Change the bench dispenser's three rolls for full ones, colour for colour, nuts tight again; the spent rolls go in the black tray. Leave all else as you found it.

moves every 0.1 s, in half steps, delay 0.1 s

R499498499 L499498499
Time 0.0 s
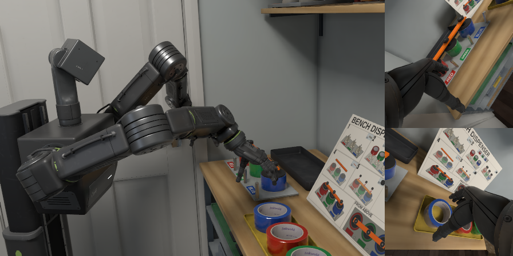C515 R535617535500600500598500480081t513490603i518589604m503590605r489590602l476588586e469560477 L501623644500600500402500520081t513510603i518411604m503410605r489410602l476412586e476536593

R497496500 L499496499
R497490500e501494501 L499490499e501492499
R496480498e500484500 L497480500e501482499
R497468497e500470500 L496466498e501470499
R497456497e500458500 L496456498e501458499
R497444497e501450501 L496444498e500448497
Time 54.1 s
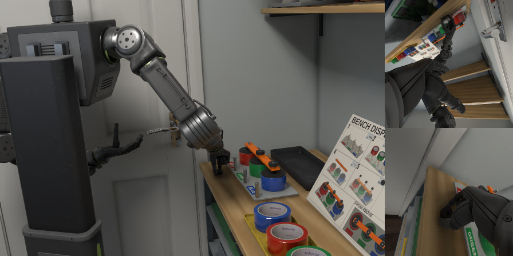C515 R512647633500600500539500592019t514517604i513559605m506538553r491536547l482535542e497578541 L435600622546413516413459525081t513510603i518411604m503410605r489410602l476412586e339594582

R500446500t500494500i500507500m500499504l500499503
R510414496t499495500m500500505r500498505l500498505
R522396491500502500500m500500505r500499504l500499503
R540398482500514500500m500500505
R559414476500526500500r500500502l501500501
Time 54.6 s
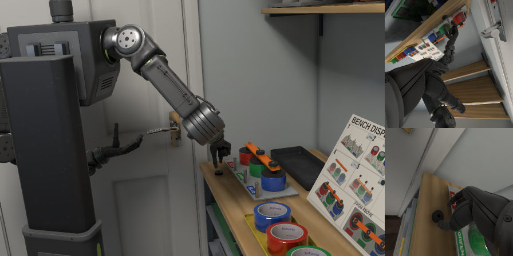C515 R514636632500600500539500592028t513512604i513566605m506538557r491534551l481533547e501574538 L435600622546413516413459525081t513510603i518411604m503410605r489410602l476412586e339594582

R579432468500538500500m500499503
R594444463500544500500r500500502
R602452460500546500500r500500502l500500501
R602458460500546500500l500500501
R589468464500540500500r500500502l500500501
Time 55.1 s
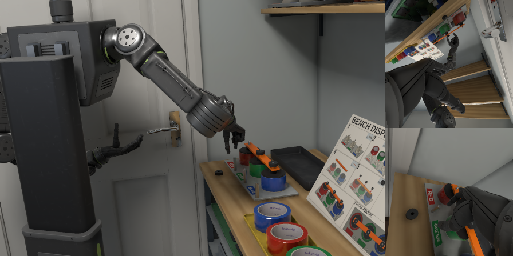C515 R528623627500600500558500582027t513512604i513566605m506537562r492534553l482533548e504568533 L435600622546412516413459525081t513510603i518411604m503410605r489410602l476412586e339594582

R571480470499532499500l500500501e506492497
R546496482l500500501
R523508490
R510512496l501500501
R501508499
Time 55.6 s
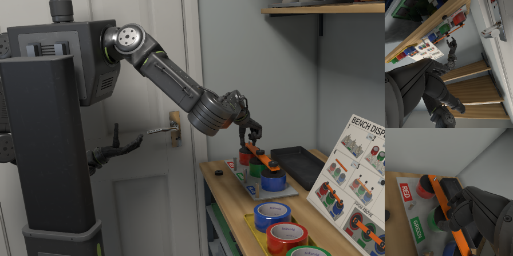C515 R541619621500600500572500569027t513512604i513566605m506537562r492534555l482533549e505567533 L435600622546413516413459525081t513510603i518411604m503410605r489410602l476412586e339594582

hold
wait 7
R497500500
R499504499
R499510499
R499512499
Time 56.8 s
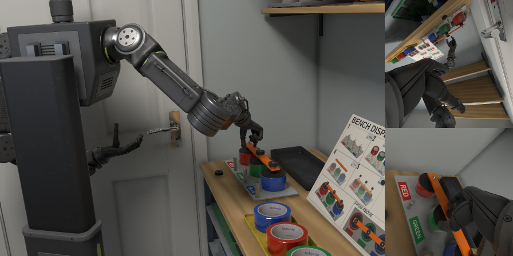C515 R542621621500600500573500569027t513512604i513566605m506537562r492534555l482533550e505567533 L435600622546413516413459525081t513510603i518411604m503410605r489410602l476412586e339594582

R497514500
R497514500
R497516500
R499512496
R500508492
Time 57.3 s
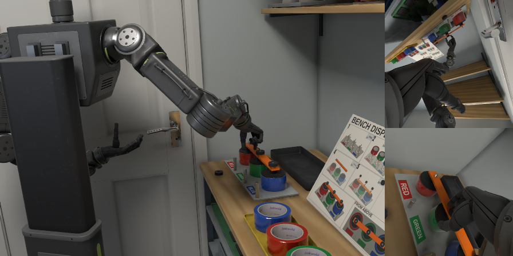C515 R542624621500600500573500569027t513512604i513566605m506537562r492534555l482533550e504568534 L435600622546413516413459525081t513510603i518411604m503410605r489410602l476412586e339594582

R499502487
R501500486
R499498484
R501498483
R498500483
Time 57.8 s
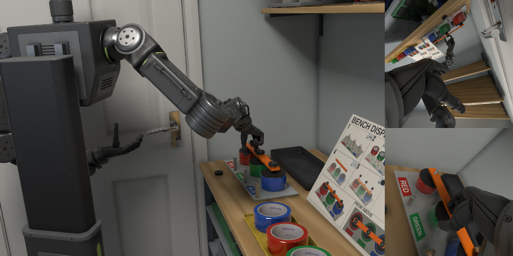C515 R542625619500600500573500569027t513512604i513566605m506537562r492534555l482533550e503568532 L435600622546413516413459525081t513510603i518411604m503410605r489410602l476412586e339594582

R498500483i499500500
R497498481
R497498479i498497500
R498498477
R504500478i497496499
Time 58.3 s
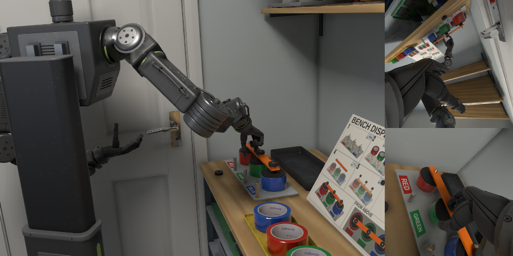C515 R542625617500600500572500569029t513512604i515569606m506537562r492534555l482533550e502567530 L434600623546413516412459525081t513510603i518411604m503410605r489410602l476412586e339594582

R508500479i496496499
R511500479
R511500482i496503500
R511500485i497505500
R512500489i498507500
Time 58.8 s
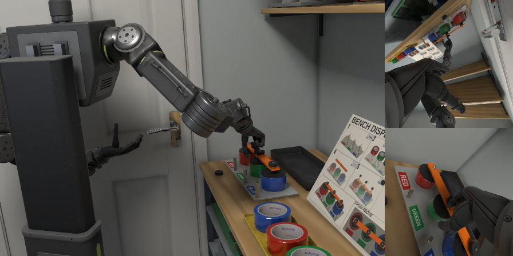C515 R542625613500600500572500569025t513512604i512561605m506537562r492534555l482533550e501566527 L435599622546412516412459525081t513510603i518411604m503410605r489410602l476412586e339594582

R513500493i498508500
R516500496i499508500
R517500498i499509501
R518500499i499510501
R518500502i499511501
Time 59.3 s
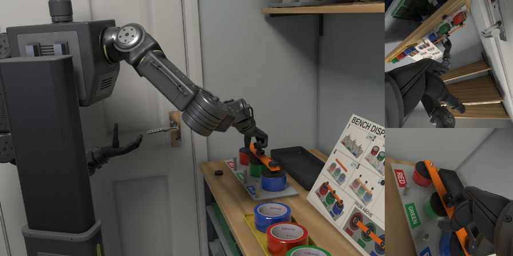C515 R545625611500600500573500569025t513512604i512561604m506537562r492534555l482533550e502565527 L434599622546412516412459525081t513510603i518411604m503410605r489410602l476412586e339594582

R515500508i500511500
R514500512i500511500
R512500516
R511498517i501508500
R508498517i502505500
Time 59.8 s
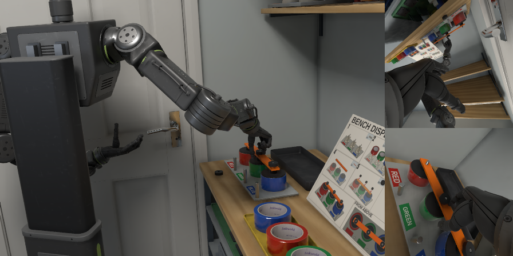C515 R548625612500600500573500568029t513512604i511569605m506537562r492534555l482533550e503564528 L435599622546413516413459525081t513510603i518411604m503410605r489410602l476412586e339594582

R505498517
R501498518i503500500
R501498518i502498500
R498498518i502496500
R496498517i501495500
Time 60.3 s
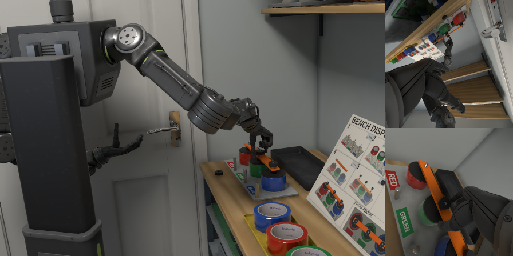C515 R549625615500600500573500569031t513512604i513574605m506537562r492534555l482533550e505565531 L435600622546413516413459525081t513510603i518411604m503410605r489410602l476412586e339594582

R492498515i501495500
R491498514i500494500
R489498515i500494500
R485498514i500493500
R483498511
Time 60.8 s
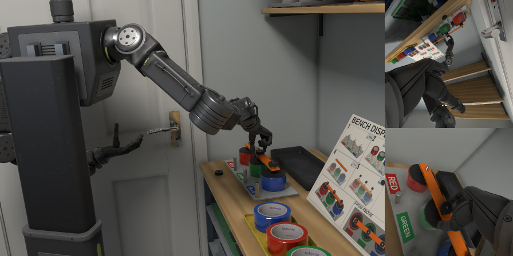C515 R549625618500600500573500568029t513512604i512570605m506537562r492534555l482533550e506566533 L435600622546413516413459525081t513510603i518411604m503410605r489410602l476412586e339594582

R481496509i501493500
R481496506
R481498503i501492500
R482498498
R480498494i501492500
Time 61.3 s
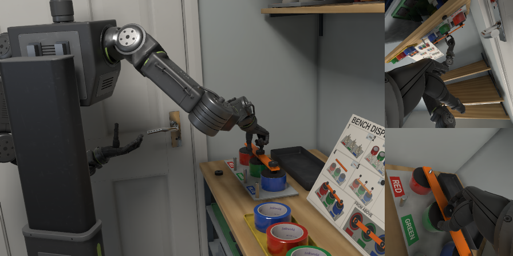C515 R547625620500600500573500569029t513512604i513569605m506537562r492534555l482533550e505567534 L435600622546413516413459525081t513510603i518411604m503410605r489410602l476412586e339594582

R481498491
R481498488i501492499e495496488
R484498485i500492499e496496487
R485500484e495494486
R489498483
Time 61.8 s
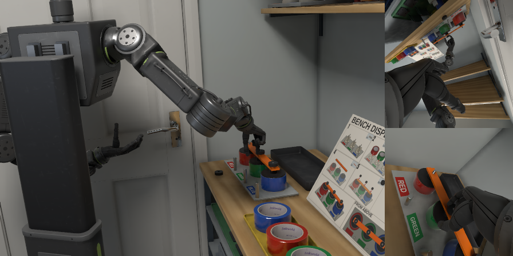C515 R544624619500600500573500569027t513512604i514566606m506537562r492534555l482533550e504567532 L435600623546413516412459525081t513510603i518411604m503410605r489410602l476412586e339594582

R491498481i498495499
R494498481
R498500480i498498499
R501500480i498501500
R504500480i498503500
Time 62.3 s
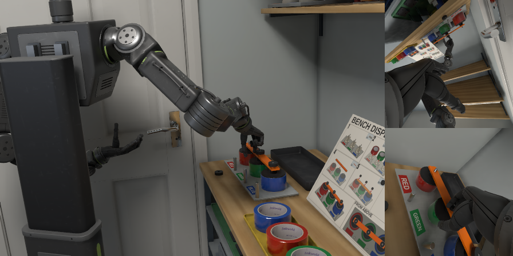C515 R542624616500600500572500569024t513512604i514560604m506537562r492534555l482533550e503566529 L435600622546412516412459525081t513510603i518411604m503410605r489410602l476412586e339594582

R504500480i498505501
R506500483i498506501
R508500485i498508501
R513500488i498508500
R516500491i498509500
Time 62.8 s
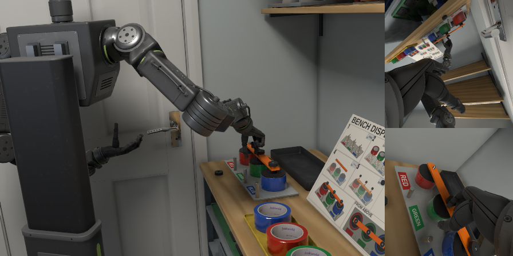C515 R542624613500600500572500569025t513512604i513561605m506537562r492534555l482533550e502565527 L434599622546412516412459525081t513510603i518411604m503410605r489410602l476412586e339594582

R517500492i498509500
R519500494i498511500
R519500497i498512500
R517500501i499513500
R517500506i499513500
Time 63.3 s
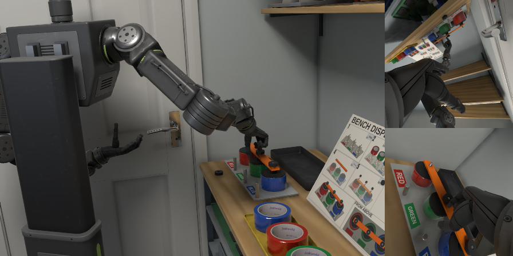C515 R545624611500600500573500569025t513512604i512562605m506537562r492534555l482533550e502564527 L434599622546412516412459525081t513510603i518411604m503410605r489410602l476412586e339594582

R515500511i500513500
R514500515
R512500516500500500500
R509498516i502506500
R505498517i503502500
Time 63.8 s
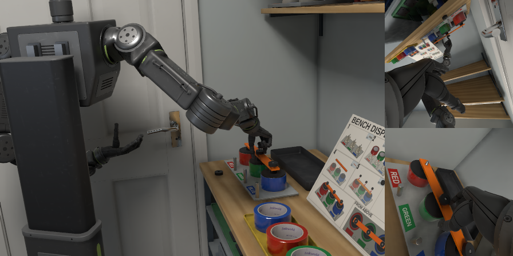C515 R548625612500600500573500568030t513512604i510573605m506537562r492534555l482533550e504563528 L435599622546413516413459525081t513510603i518411604m503410605r489410602l476412586e339594582

R504498516i503499501
R501498516i502496501
R499498514i501494501
R498498515i500494500
R495498515i500493500
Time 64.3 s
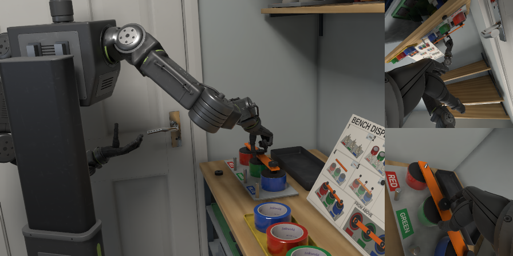C515 R549625615500600500573500568031t513512604i513573606m506537562r492534555l482533550e506564531 L435600622546413516413459525081t513510603i518411604m503410605r489410602l476412586e339594582

R494498517i500493500
R489498515i501494500
R487498515i501494500
R482498513i502494499
R483498511i502493499
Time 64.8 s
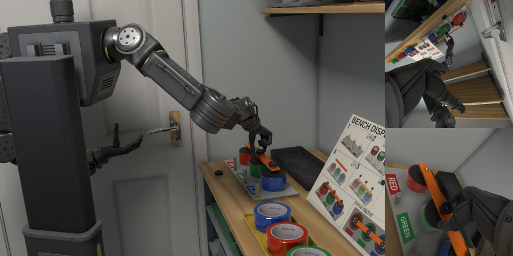C515 R549625618500600500573500568029t513512604i512569606m506537562r492534555l482533550e506565533 L435600622546413516413459525081t513510603i518411604m503410605r489410602l476412586e339594582

R481496509
R481496503i501493500
R480498499
R479498495i500493500
R480498494
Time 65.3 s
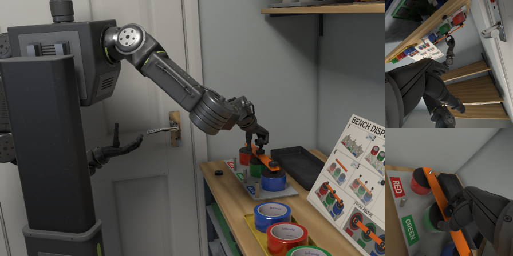C515 R546624620500600500573500568028t513512604i513568605m506537562r492534555l482533550e505566533 L435600622546413516413459525081t513510603i518411604m503410605r489410602l476412586e339594582

R481498491i500492499
R484500488
R485500484
R487498482
R488498481i499494500
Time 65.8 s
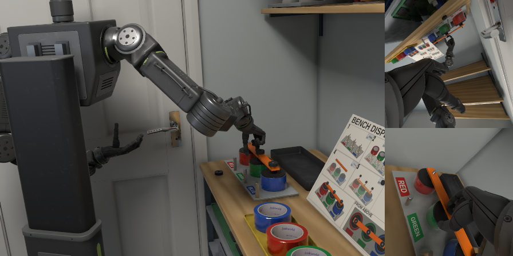C515 R543624619500600500573500569027t513512604i514566605m506537562r492534555l482533550e504567532 L435600623546413516413459525081t513510603i518411604m503410605r489410602l476412586e339594582

R492498480
R497500479i498497500
R499500479i498499499
R501500480i497502500
R502500482i498504500
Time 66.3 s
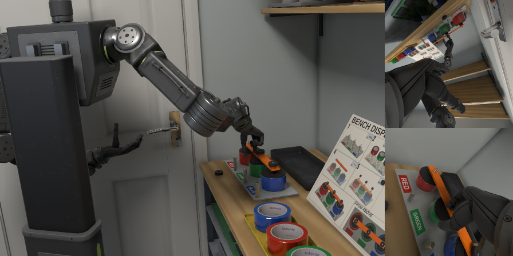C515 R542624616500600500573500569024t513512604i514559605m506537562r492534555l482533550e502566529 L435600622546412516412459525081t513510603i518411604m503410605r489410602l476412586e339594582

R506500483i498506500
R511500485i498507500
R512500486i498508500e506486492
R515500486i498509501
R515500489i498510501
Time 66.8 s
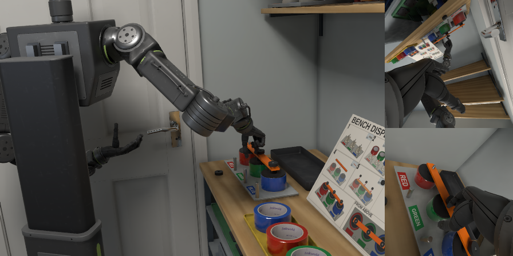C515 R543624613500600500573500569024t513512604i513560604m506537562r492534555l482533550e502565527 L434599622546412516412459525081t513510603i518411604m503410605r489410602l476412586e339594582

R516500491i498511501
R516500496i499512500
R517500501i499512500
R518500505i500512500
R518500508i500513500
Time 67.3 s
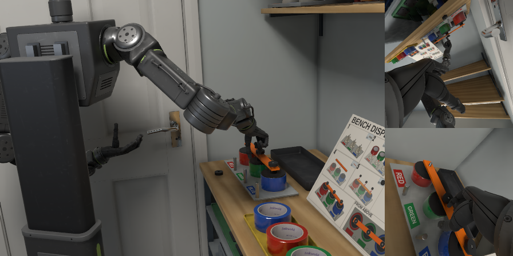C515 R545624611500600500573500568025t513512604i512563605m506537562r492534555l482533550e503563526 L434599622546412516412459525081t513510603i518411604m503410605r489410602l476412586e339594582

R518500511i500514500
R514500515
R509500516i501509499
R505498517i502505499
R504498516i502501500
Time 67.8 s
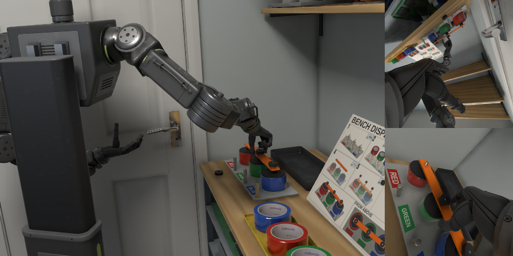C515 R549624612500600500573500568031t513512604i511574605m506537562r492534555l482533550e505563528 L435600622546413516413459525081t513510603i518411604m503410605r489410602l476412586e339594582

R504496516i502497500
R501498516i501495501
R499498517i501494500
R498498515i501494500
R495498515i501493500
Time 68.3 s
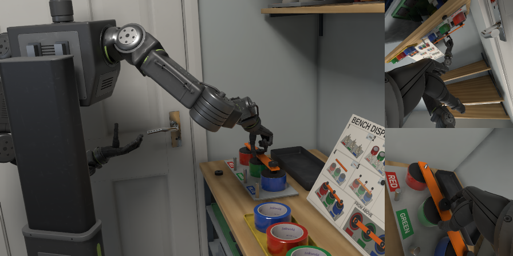C515 R549624615500600500573500568031t513512604i513573605m506537562r492534555l482533550e506563531 L435600622546413516413459525081t513510603i518411604m503410605r489410602l476412586e339594582

R492498515i501493500
R487498515
R485498514i501494500
R484498512i501493500
R483498508
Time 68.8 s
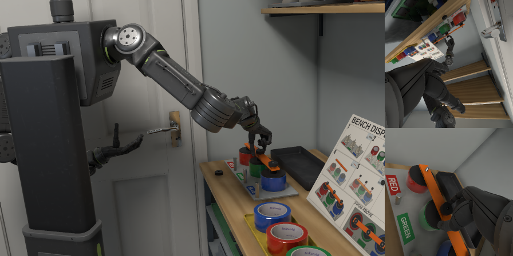C515 R549624618500600500573500568029t513512604i513570605m506537562r492534555l482533550e507565533 L435600622546413516413459525081t513510603i518411604m503410605r489410602l476412586e339594582

R480498505i501493500
R480498502i501493500
R480498499
R480498496i500492500
R480498494
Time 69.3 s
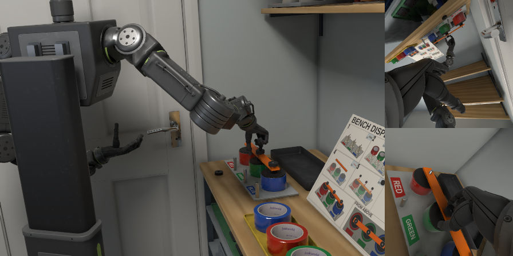C515 R546624620500600500573500568028t513512604i513568605m506537562r492534555l482533550e506566533 L435600622546413516413459525081t513510603i518411604m503410605r489410602l476412586e339594582

R482498489
R484500485
R485500484
R488500481
R492498480i499494499
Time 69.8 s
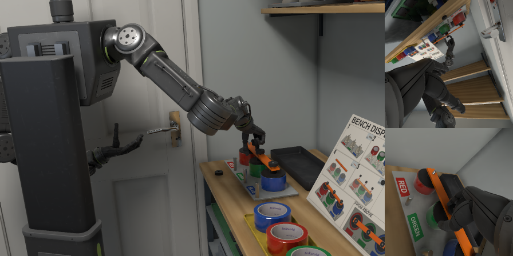C515 R543624619500600500573500569027t513512604i514566606m506537562r492534555l482533550e504566532 L435600623546413516412459525081t513510603i518411604m503410605r489410602l476412586e339594582

R494498479
R497498479i498497499
R498500477i497499499
R502500479i497502500
R505500482i497504500
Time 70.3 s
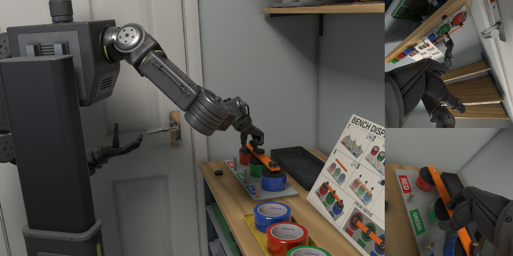C515 R542624616500600500573500569024t513512604i514559605m506537562r492534555l482533550e503565529 L435600622546412516412459525081t513510603i518411604m503410605r489410602l476412586e339594582

R508500485i498506501
R508500485i498508501
R511500485i499509501
R512500486i499510500
R516502491i499510500
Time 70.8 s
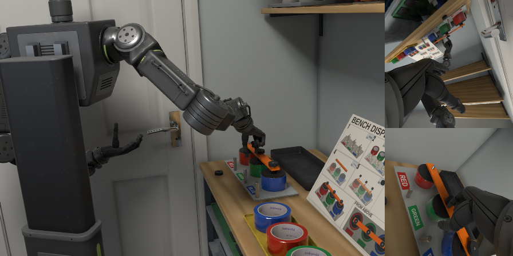C515 R543624613500600500573500569024t513512604i512561605m506537562r492534555l482533550e502564527 L434599622546412516412459525081t513510603i518411604m503410605r489410602l476412586e339594582

R517502495i499511500
R517502498i499512500
R518502499i499513500
R518502502i499514500
R518502508
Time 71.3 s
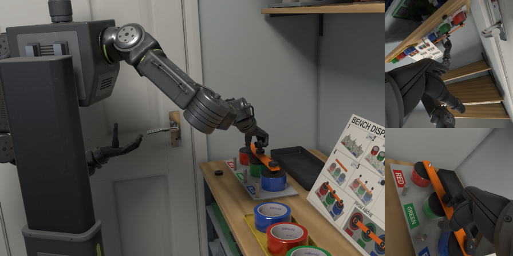C515 R545624611500600500573500568026t513512604i512563605m506537562r492534555l482533550e503563526 L434599622546412516412459525081t513510603i518411604m503410605r489410602l476412586e339594582

R512500513i501510500
R509498516
R505498514i502500500
R507498513i502496500e515494513
R504498513i502494501
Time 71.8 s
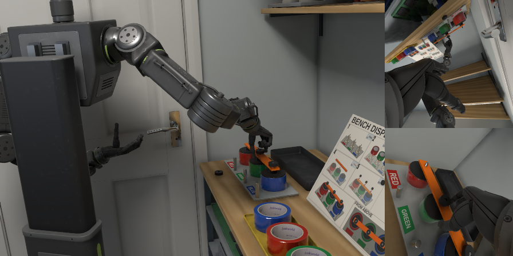C515 R549624613500600500573500568033t513512604i511577605m506537562r492534555l482533550e505563529 L435600622546413516413459525081t513510603i518411604m503410605r489410602l476412586e339594582

R502498514i502493501
R501498516i501492501
R498498515i501492500
R495498515i501492500
R492498515i501492499
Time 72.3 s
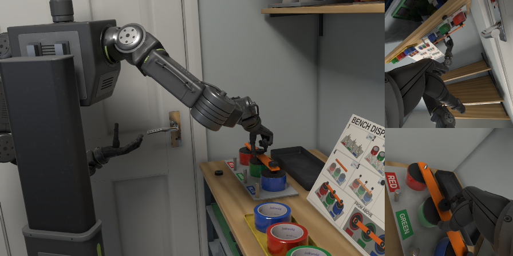C515 R550624616500600500573500568030t513512604i513571606m506537562r492534555l482533550e507563531 L435600622546413516413459525081t513510603i518411604m503410605r489410602l476412586e339594582

R489498515
R488498514i501492499
R485498511
R484498506i500493500
R481498503i500493500
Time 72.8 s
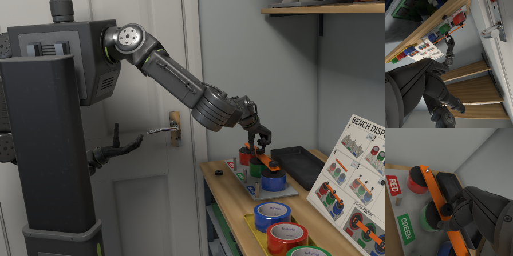C515 R549624619500600500573500568028t513512604i513567605m506537562r492534555l482533550e507564533 L435600622546413516413459525081t513510603i518411604m503410605r489410602l476412586e339594582

R481498503
R483498502
Ri499494500
hold
hold
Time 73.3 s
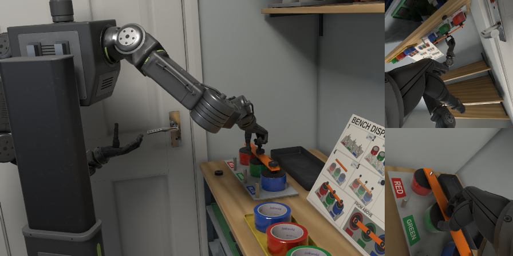C515 R546624620500600500573500569027t513512604i514565605m506537562r492534555l482533550e506565533 L435600623546413516413459525081t513510603i518411604m503410605r489410602l476412586e339594582

Ri499496499
Ri499497499
hold
hold
Ri499498500
